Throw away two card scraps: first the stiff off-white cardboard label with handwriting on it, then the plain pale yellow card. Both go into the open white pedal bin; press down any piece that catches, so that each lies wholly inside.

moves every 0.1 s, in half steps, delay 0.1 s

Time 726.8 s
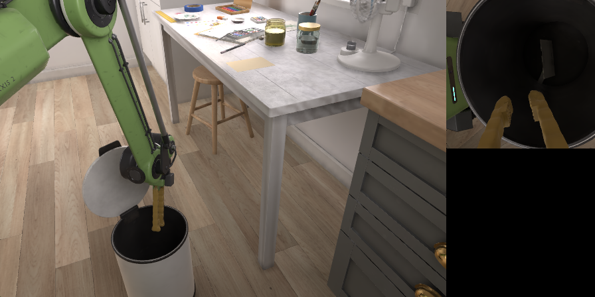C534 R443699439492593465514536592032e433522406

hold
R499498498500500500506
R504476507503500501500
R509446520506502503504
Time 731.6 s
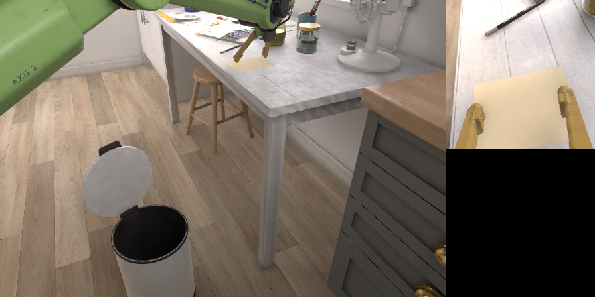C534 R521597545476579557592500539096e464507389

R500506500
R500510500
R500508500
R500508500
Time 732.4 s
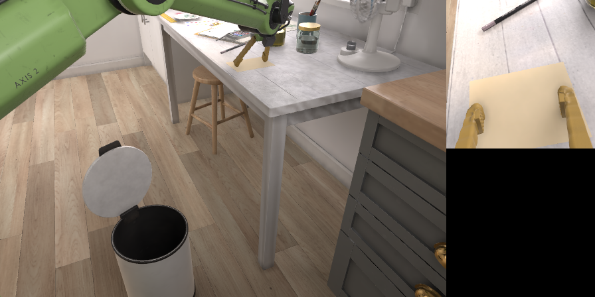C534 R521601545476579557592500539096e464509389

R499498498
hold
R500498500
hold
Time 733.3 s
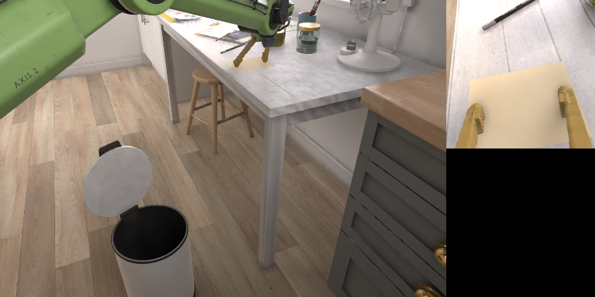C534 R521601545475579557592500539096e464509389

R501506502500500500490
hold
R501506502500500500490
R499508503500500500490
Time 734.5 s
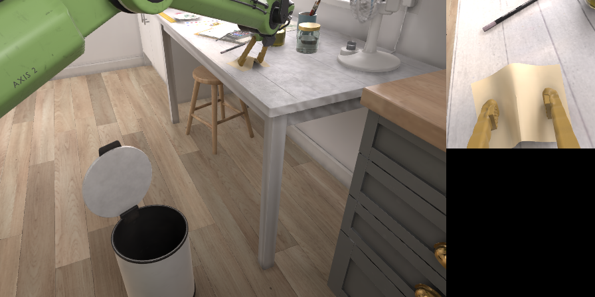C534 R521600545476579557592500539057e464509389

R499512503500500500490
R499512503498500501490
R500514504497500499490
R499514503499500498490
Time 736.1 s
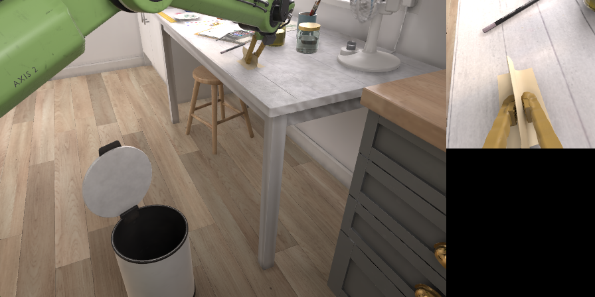C534 R521597545476579556592500539002e463505388

R449422453494490506500
R431438435490488507500
R425458425489486508500
R420476420488484507500
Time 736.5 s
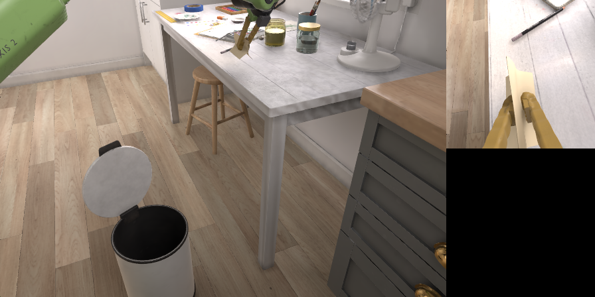C534 R510583535469580551589506545002e458485381

R418490417486486508500
R421512418481488508500
R425530418480488504500
R434548420479490503500
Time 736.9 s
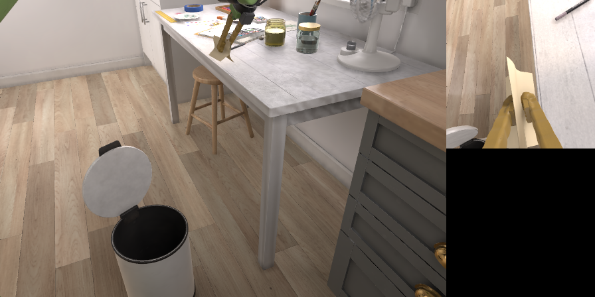C534 R493583518461583539584515552002e451473375

R439560422479492503500
R446574427478492501500
R449578428477494499500
R454580432477496499500
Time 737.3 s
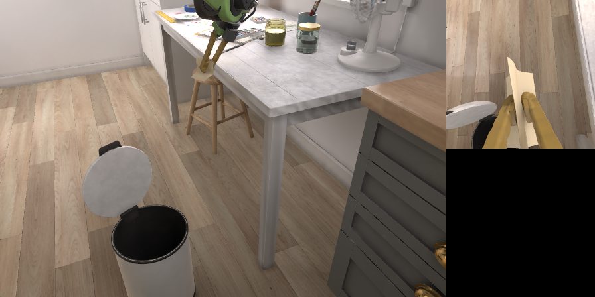C534 R481596502459588525581522554002e448470375

R456582433478496498500
R459586433478496498500
R459588433478496498500
R461588437479496495500
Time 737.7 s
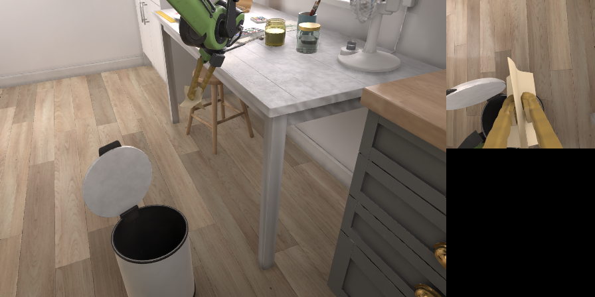C534 R472614488460591512581529551002e446473378

R461586437479498495500
R461586437479498495500
R462588439481498494500
R461588437481498494500
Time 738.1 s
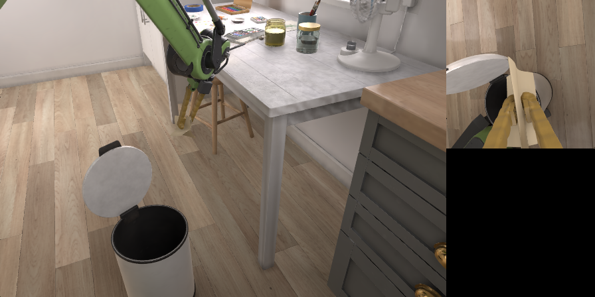C534 R464633475463593499581533548002e445479384

R461590437481500494500
R462588439481500494500
R461588441483498493500
R462588443483500493500
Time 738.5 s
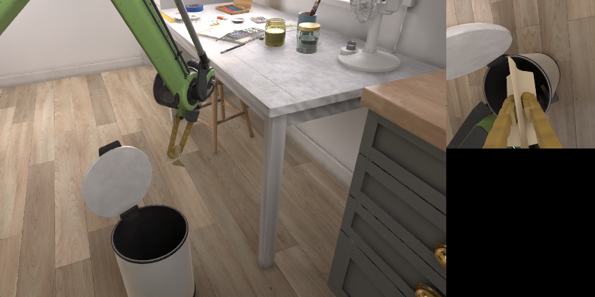C534 R455652462467593487582536544002e443488390

R460588444483500493500
R460590447485500492500
R457592450485500492500
R457592455486502492500
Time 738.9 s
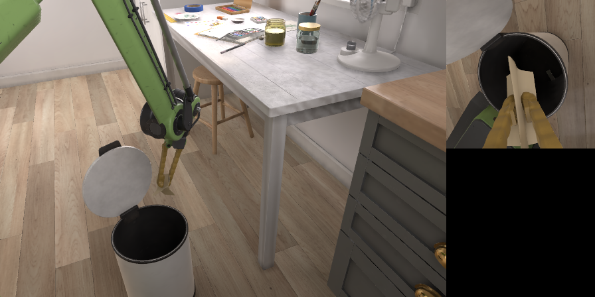C534 R447671451471593477584536540002e440501398

R456592460489502492500
R457588471492502493500
R459580479492502493500
R466566487493502495500
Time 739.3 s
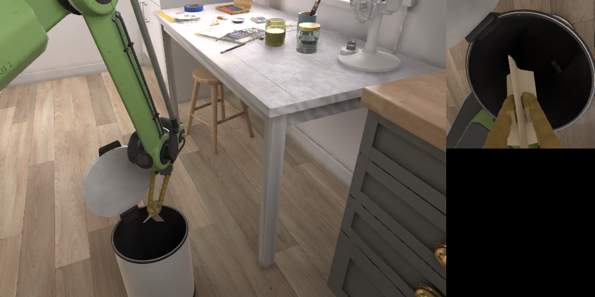C534 R438691443476593471587534536002e435517405

R475546491495502496540
R486522496499502498540
R495506498500500500540
R500498500500500500540
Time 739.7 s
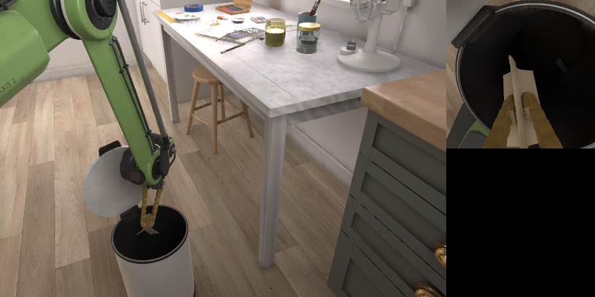C534 R433699442478592468588533534008e433523407

R500498500500500500540
R500496500500500500538
hold
hold
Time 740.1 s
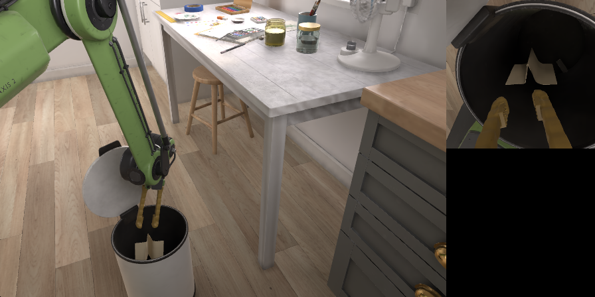C534 R433699442478592468588533534042e432523407

hold
hold
hold
hold
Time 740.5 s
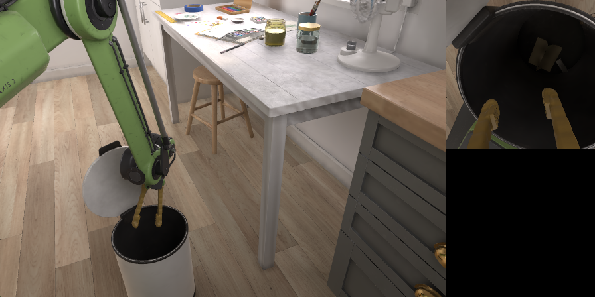C534 R433699442478592468588533534058e432523407

hold
hold
R500500500
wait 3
R498468492500500500507
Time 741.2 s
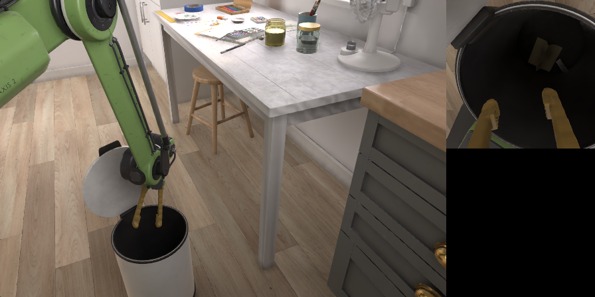C534 R433699442478592468588533534058e432523407

R496436484500500500516
R493412479
R493406479500500500526
R494400476
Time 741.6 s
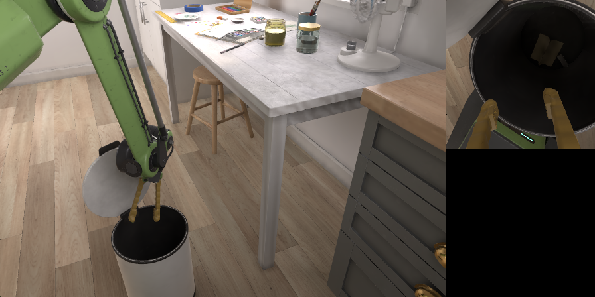C534 R433686439478592468588533534067e431507403

R494400476500500500520
R494406476
R496416480500500500507
R496428484
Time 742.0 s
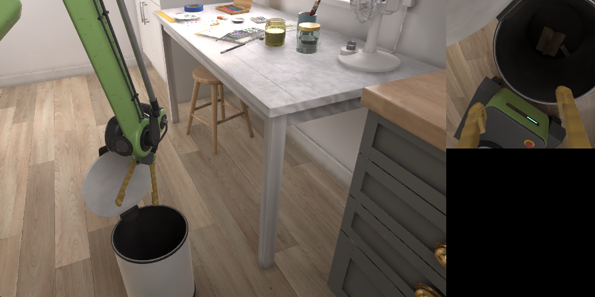C534 R431666434478592468588532534093e429489395

R495446487
R497470490
hold
R500498500
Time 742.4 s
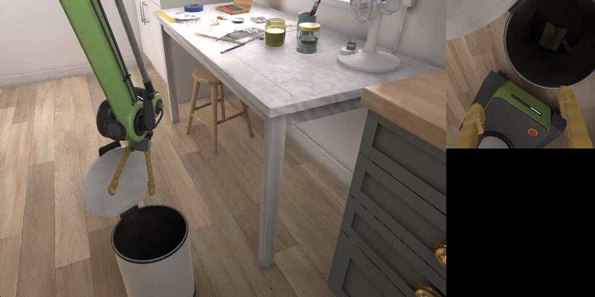C534 R431657432478592468588532534096e428482392

hold
hold
hold
hold
hold
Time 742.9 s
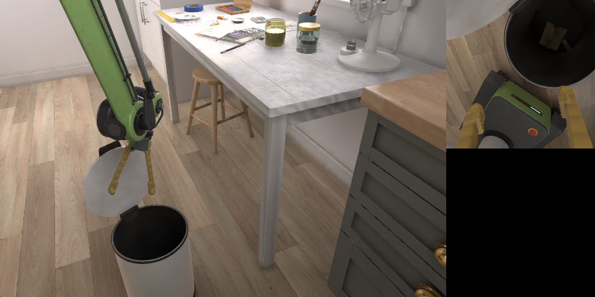C534 R431657432478592468588533534096e428482392

hold
hold
hold
hold
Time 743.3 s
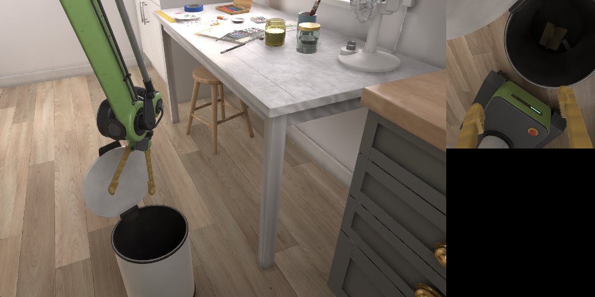C534 R431657432478592468588533534096e428482392

hold
hold
hold
hold
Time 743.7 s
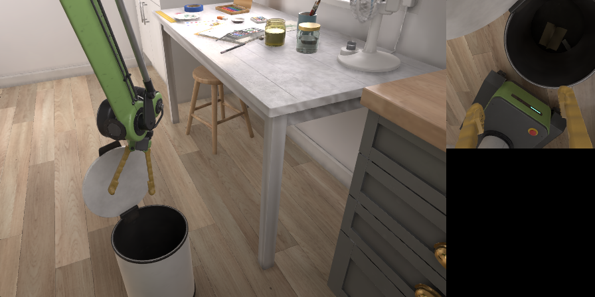C534 R431657432478592468588533534096e428482392

done
